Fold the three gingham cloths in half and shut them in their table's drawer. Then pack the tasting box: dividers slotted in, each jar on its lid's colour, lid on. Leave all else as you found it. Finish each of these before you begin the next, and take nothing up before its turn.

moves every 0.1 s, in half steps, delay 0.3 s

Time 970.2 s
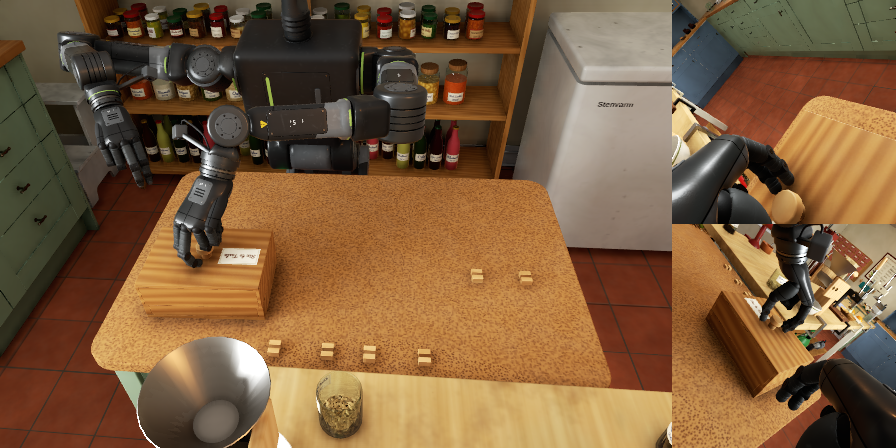C541 R393652462510598482545479413063t515508625i524585626m507586626r490540566l478539560e337626556 L434659412501600499550500586045t515484624i524423626m506423626r490459561l479460555e523618454

Ll500500502
Lr500499501
Lr500499501l500500502
Lr500499501
R503496502t500499500i499502500m500501500 L502490501t500501500i500499500m500499500r500500501
R502494504 L502476501r500500501
R501490506t500496500i500505500m500504500 L503460502t500503500i500497500m500497500
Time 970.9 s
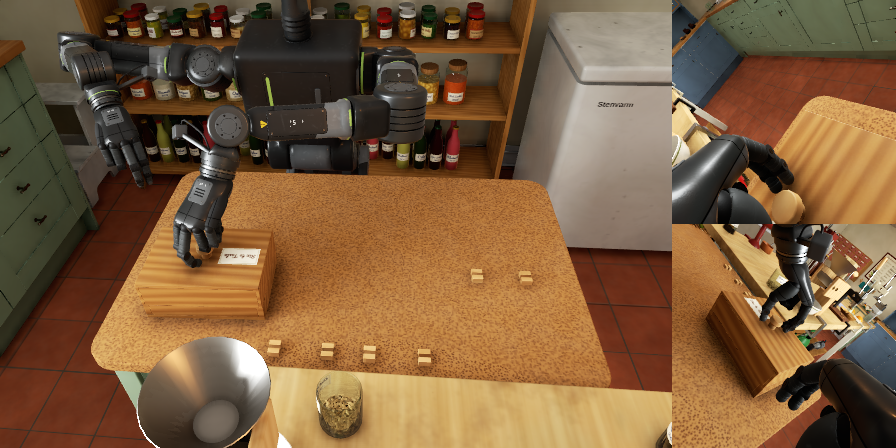C541 R393652462510598482545479413063t515508625i524585626m507586626r490540566l478539560e337626556 L434659412501600499550500586046t515484624i524423626m507423626r490460565l478461559e523618454

R499488509 L505448503
R501486510t500495500i500504500m500505500 L514442508500498500500t500504500i500495500m500495500
R501486510500502500500 L527442514t500504500
R501488510502504501500t500496500i500503500m500504500 L544448520497496501500t500504500i500496500m500496500
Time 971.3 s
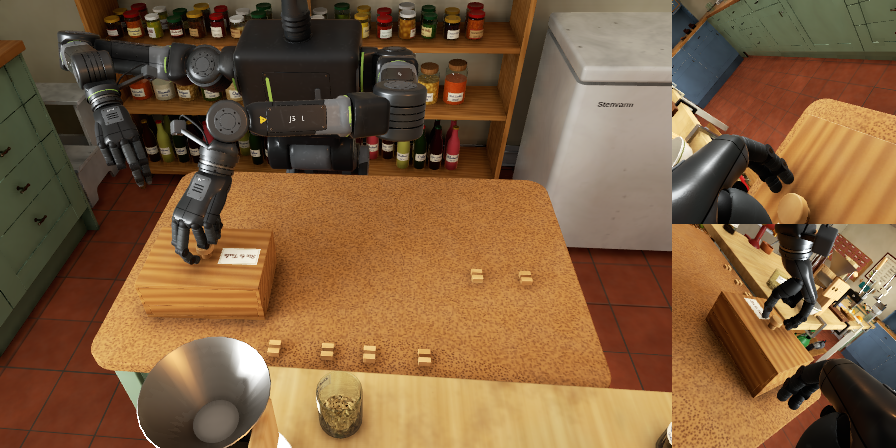C541 R393652462510598482545479413066t515507625i523588626m507587626r490540566l478539560e337625557 L434655412501600499550500586048t515485624i524422626m507422626r490460566l478460560e522616454

R502488508502506501500i500503500 L557454526497494501500t500505500i500496500m500495500e554474508
R502488508502508501500t500496500i500504500m500503500 L567458532499494502500t500504500i500496500e560470509
R500488507502508501500 L571464537499494502500t500506500i500495500m500495500
R499488509502506501500t500497500i500503500m500503500 L573470538499494502500
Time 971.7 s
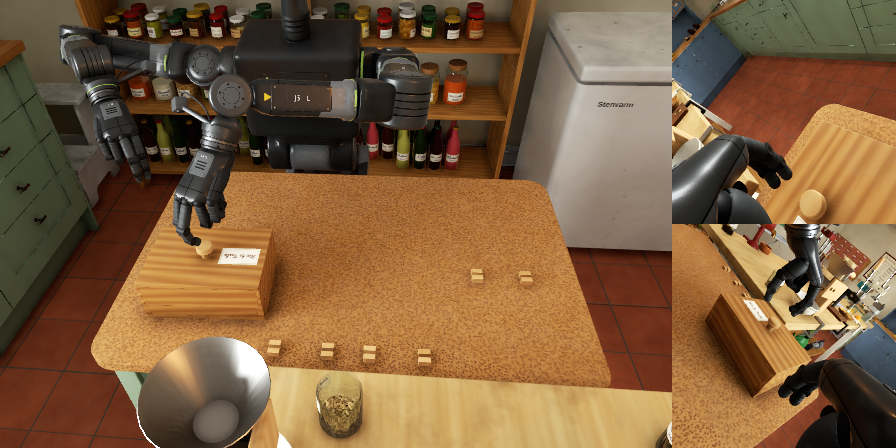C541 R392650464510598482544479413076t515502625i524592626m507592626r490540566l478539560e337623559 L438645414501600498549501587057t515489624i524417626m507417626r490460566l478460560e526611455

R500486507500506500500 L570476535499494502500t500506500i500495500m500495500
R499488509500506500500t500498500i500502500m499503500 L565482531499494502500i500496500m500496500
R499488509 L563486532t500504500i500496500m500495500
R501488510501504503500t500498500i500502500m500503500 L563488532500494500500t500504500i500495500m500495500
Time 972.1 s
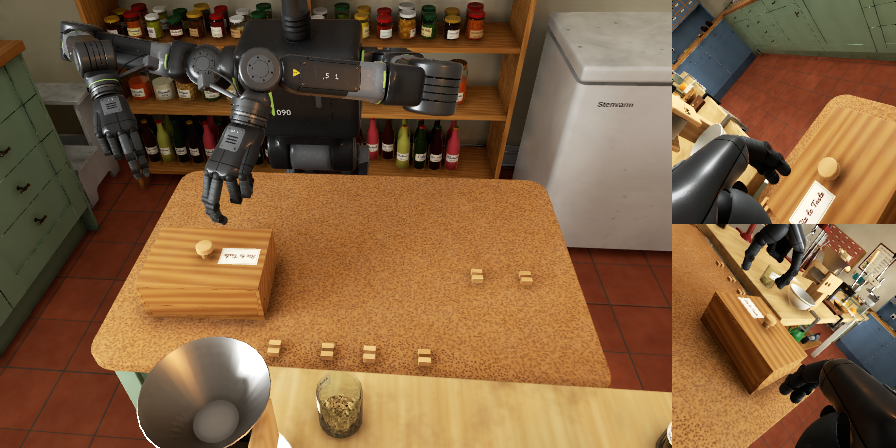C541 R392648465509598482540480410084t515497625i524596626m507595626r490540566l478539560e338621560 L450639420500600497545503589069t515495624i524411626m507411626r490460566l478460560e539607457

R502488508501504503500 L563488532500494500500
R502488508502506501500t500498500i500502500m500502500 L564488530499494502500t500504500i500496500m499497500e558490524
R499488509 L565488531497494501500e560494525
R499486509500504500500t500498500i500502500m500502500 L567490532t500503500i500497500m500497500e560496528
